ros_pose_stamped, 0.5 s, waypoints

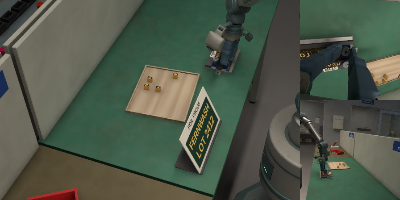R 304 -349 48, 14 19 -97, 60 76 24, 23. Base. Camera 547 1064 1225, 3 -71 -70, -100 -2 -3
pose: {position: {x: 0.3041, y: -0.3493, z: 0.0480}, orientation: {x: 0.324, y: 0.939, z: 0.114, w: 0.034}}
gripper: {position: 0.0228}
base: {forward: 0.0000, left: 0.0000, turn_left: 0.000}

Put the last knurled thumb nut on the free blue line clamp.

pose: {position: {x: 0.3076, y: -0.3602, z: 0.0457}, orientation: {x: 0.761, y: 0.639, z: 0.075, w: 0.083}}
gripper: {position: 0.0132}
base: {forward: 0.0000, left: 0.0001, turn_left: 0.000}
